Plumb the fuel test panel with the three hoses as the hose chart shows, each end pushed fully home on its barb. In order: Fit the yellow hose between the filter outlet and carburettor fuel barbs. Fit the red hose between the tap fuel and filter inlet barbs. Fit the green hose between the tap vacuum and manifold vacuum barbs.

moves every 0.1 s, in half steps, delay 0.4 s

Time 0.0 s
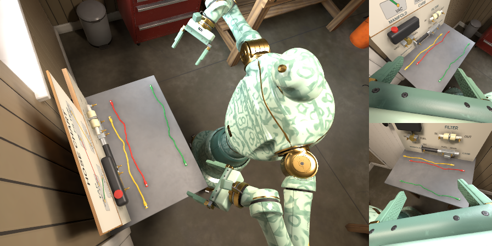C568 R520683402453566441419494559110e573691485 L532678280434566537554506584110e608684216

hold
B499498502
B498492506
B496484510
B493476515
R501500506 L501498506 B491469520
B490463524
B489459527
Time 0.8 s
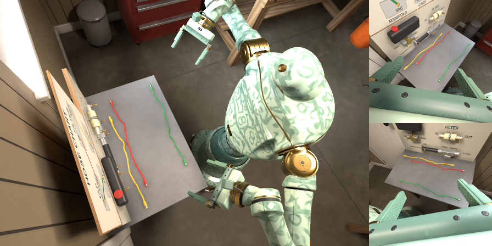C568 R520683404454566441418494557110e571691488 L534678281434565536552506585110e610684220

B489457529
B489456530
B488457529
B489459527
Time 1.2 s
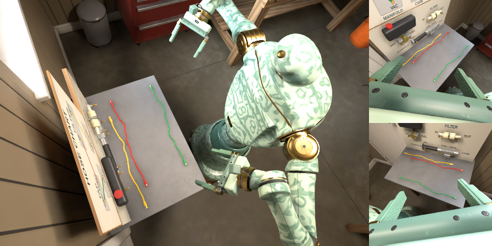C568 R517683413458566438414494551110e562691500 L540678292431566531546506589110e620684235

B490463524
B491468521
B493474517
B495482512
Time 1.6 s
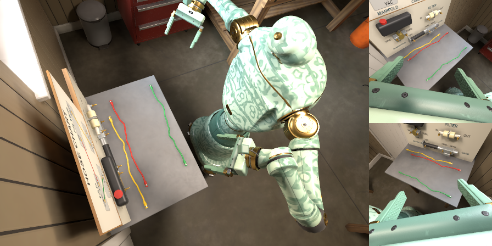C568 R512683424465566434410494543110e550691514 L546678306428566524537506593110e631684255

B497491506
hold
hold
hold
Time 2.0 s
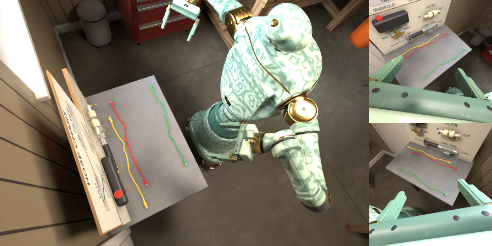C568 R509683430468566432408495539110e542691521 L549678313428566521533506594110e637684267

hold
R500500502
R500506500 L500506500
R500516498e493522495 L500518498e500516498
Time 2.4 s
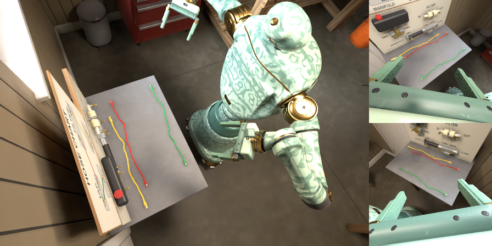C568 R509683429468566432408494538110e542691522 L549678313427566521533506594110e637684268

R500528498e487538493 L500528498e496528496
R498538500e487550491 L498538500e493538495
R496544500e487560489 L498546500e495544494
R496554498502500498500e484568486 L500554500e500548496
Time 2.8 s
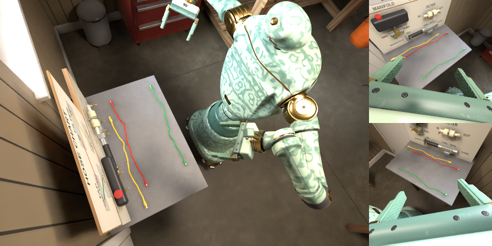C568 R509686429468566432408494538110e541694521 L549681313428566521533506594110e637685268

R494558497502500496500e487560487 L500552500e504542496
R489558493502500496500e491550493 L500548500502500498500e502540496
R489554495504500496500e491540495 L500540500e497538494
R489546495e492536497 L500536500500500500500e497534494
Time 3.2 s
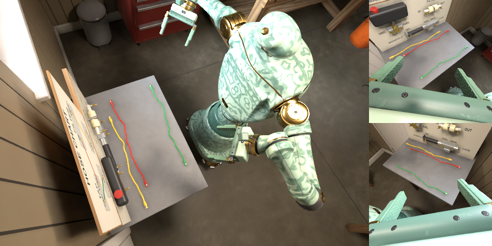C568 R508696429468567433408495538110e538707519 L549690312428566521533506594110e637695267

R489548495502500496500e489538495 L500538500e497536494
R489550495502500496500e487540495 L500538500e495540494
R487556493504500496500e487544495 L500542500e497542494
R489554493504500496500e487542495 L502540500e497540494
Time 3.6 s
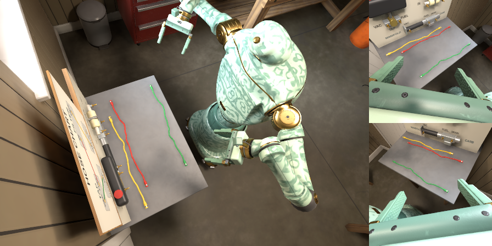C568 R506708428470569434408497538110e536717518 L548700312428566521533505594110e637703266

R489556493501500494500e489542495 L502540500e497538494
R487556495501500494500e489544495 L500540502e495540494
R487556495504500496500e487544493 L500540500e497540494
R487554493504500496500e487540493 L502540500e499538494
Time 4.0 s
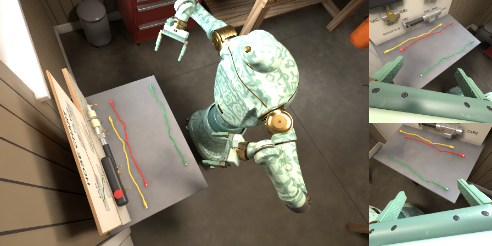C568 R503720427473571435408500538110e533726516 L548709312428566521533506594110e636712265

R489552493502500496500e487538495 L502538502e499536494
R489554495501500494500e487542493 L502538502e497536494
R489552495503500494500e483542494 L502534502e493540493
R489540495e483534494 L502526500e487540491
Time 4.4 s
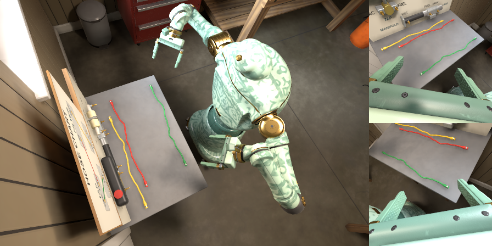C568 R500732425476573436408503538110e531735515 L548718312428566521533506594110e636720263

R494524497e489522495 L500516498e489526495
R500510500 Le496512496
R502502502
R502502500500500498500 L500502502
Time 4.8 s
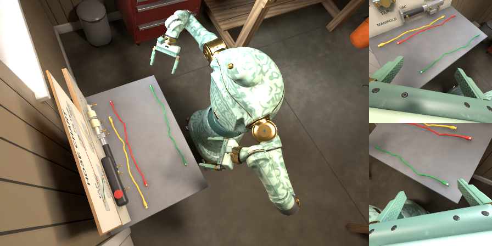C568 R497743424478575438408506539110e528744514 L549725312428566521533506594110e634729262

hold
L500502500
hold
Re493512493
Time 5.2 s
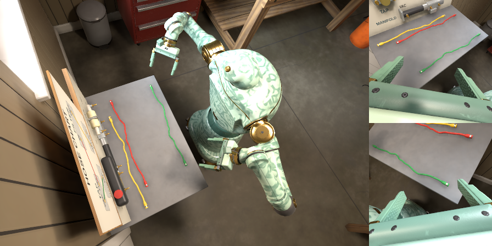C568 R497744424479575438408506539110e527746514 L548726312428566521533506594110e633730262

Re486524485
R498500500e482530480
Re479532476
Re479532474
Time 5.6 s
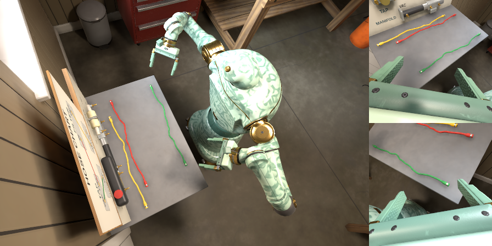C568 R497745424479575438408506539110e527746513 L548726312428566521533506594110e633730262

R500498500502500502500e477532472
R500498500502500502460e477532468 L500500500500500500460
R493500495500502500460e484516480 L495502494500498500460
R483502488500508500460e487492495 L485504488500492500460
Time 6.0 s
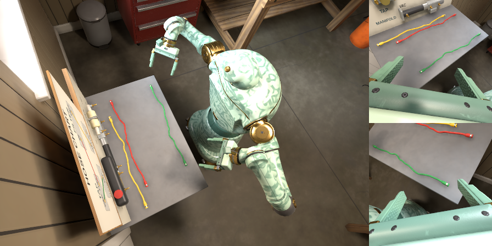C568 R497745424479575437408507539110e523754508 L548726312428566521533506594110e633730262

R463504474500516500472e480472498 L467510473502482500468
R441504458500524500500e467460491 L449514457502474500500
R428506449500532502500e455458479 L438518448502468498500
R428508447500536502500e445472458 L436522446502464498500
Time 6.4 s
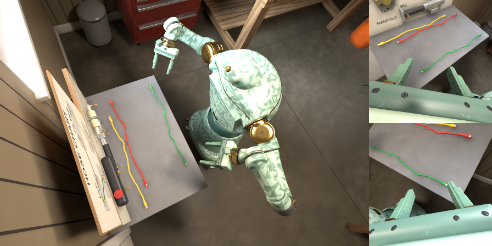C568 R495745422477575438409506541052e518756504 L547727311428566519530506595064e632730261

R434510447500536502500e442490442 L440524448502462498500
R442510446500534502500e445500433 L445526452502462500500
R452512449500534504500e451498433 L451528457502462500500
R461514454500536504500e458488442 L456530462502462500500
